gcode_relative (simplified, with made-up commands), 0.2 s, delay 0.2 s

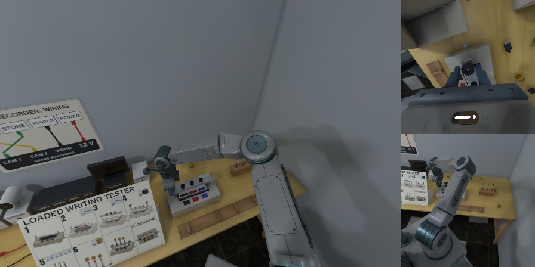R 355 477 874, 0 0 -100, 85 53 0, 39. Base. Camera 3 183 1571, 72 29 -63, 38 -93 0

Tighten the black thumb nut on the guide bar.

G91 G1 X-0.8 Y-0.3 Z-0.2 A0.0 B0.0 C0.0 S0.0
